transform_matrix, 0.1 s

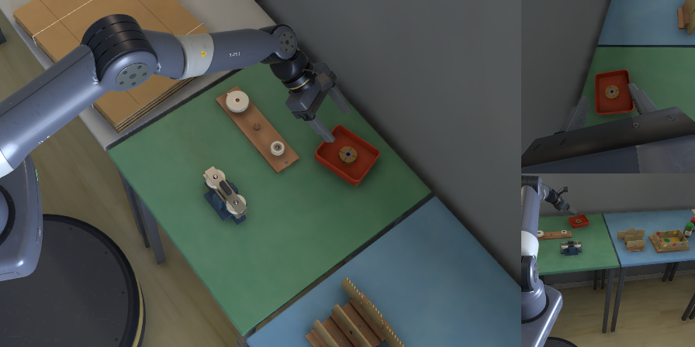R 792 90 117, 54 -48 -69, -65 -76 1, 70. Base. Camera 435 -523 1292, 14 41 -90, 98 -21 5
matrix: 0.529 -0.653 0.542 0.792 -0.447 -0.757 -0.476 0.090 0.722 0.009 -0.692 0.117; gripper: 0.070
base: 0.000 0.000 0.000

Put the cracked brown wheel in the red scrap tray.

done
